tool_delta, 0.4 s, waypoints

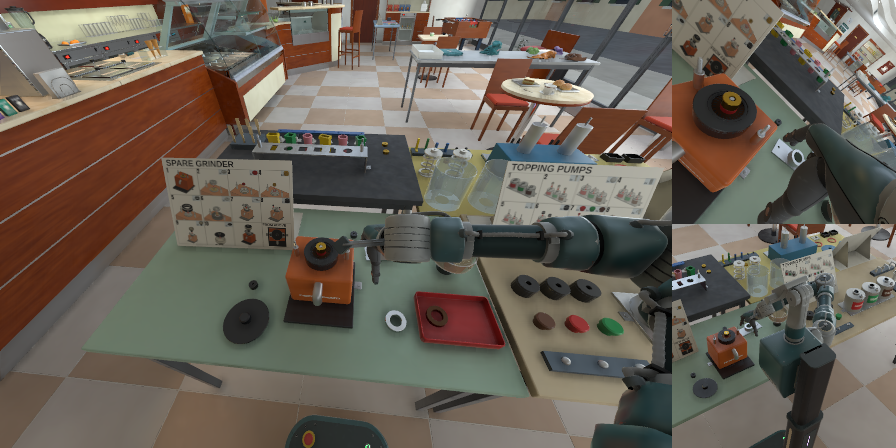R 86 469 330, 0 100 -1, -10 1 99, 96, tips 16 -12 123, 24 104 125, 7 106 125, -10 40 66, -22 39 60. Base. Head 6 46. Camera 631, 0 72 69, 100 0 0

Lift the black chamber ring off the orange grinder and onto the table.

R624534471500500521500t500500500i500502500m500500500r500501499l501500499
